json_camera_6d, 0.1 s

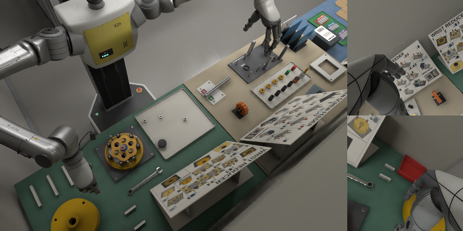R -301 252 883, -5 46 89, 44 81 -39, 36, tips 13 15 134, 16 86 135, 7 47 80, -11 43 71. L 308 -286 865, -4 46 89, -60 -72 35, 104, tips 9 10 133, 25 -112 135, 7 -113 135, -11 -113 131. Base. Camera 1025, 4 -46 -88
{"right": {"position": [-0.301, 0.252, 0.883], "rotation": [0.898, -0.371, 0.238, 0.438, 0.808, -0.395], "gripper": 0.036, "thumb": [0.013, 0.015, 0.134], "index": [0.016, 0.086, 0.135], "middle": [0.007, 0.047, 0.080], "ring": [-0.011, 0.043, 0.071]}, "left": {"position": [0.308, -0.286, 0.865], "rotation": [-0.799, 0.516, -0.308, -0.600, -0.721, 0.348], "gripper": 0.104, "thumb": [0.009, 0.010, 0.133], "index": [0.025, -0.112, 0.135], "middle": [0.007, -0.113, 0.135], "ring": [-0.011, -0.113, 0.131]}, "base": [0.000, 0.000, 0.000]}

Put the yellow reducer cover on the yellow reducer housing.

{"right": {"position": [-0.327, 0.296, 0.860], "rotation": [0.916, -0.336, 0.219, 0.399, 0.820, -0.412], "gripper": 0.036, "thumb": [0.012, 0.015, 0.134], "index": [0.016, 0.087, 0.135], "middle": [0.007, 0.047, 0.081], "ring": [-0.011, 0.043, 0.071]}, "left": {"position": [0.307, -0.286, 0.865], "rotation": [-0.799, 0.517, -0.307, -0.600, -0.721, 0.348], "gripper": 0.104, "thumb": [0.009, 0.010, 0.133], "index": [0.025, -0.112, 0.135], "middle": [0.007, -0.113, 0.135], "ring": [-0.011, -0.113, 0.131]}, "base": [0.000, 0.000, 0.000]}
